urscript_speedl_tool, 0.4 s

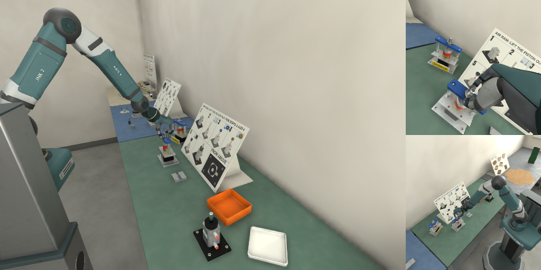R -201 441 978, -11 98 19, 87 0 50, 13, tips 15 27 124, 15 67 126, 6 43 74. Base. Camera 587, -1 41 91, 100 3 0

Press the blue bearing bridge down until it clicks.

speedl(in_tool([0.000, 0.000, 0.000, 0.00, 0.00, 0.00]), a=5)
rq_move(255)
set_thumb([0.002, 0.039, -0.012])
set_index([0.005, -0.041, -0.014])
set_middle([0.000, 0.000, -0.006])
set_base([0.000, 0.000, 0.000])
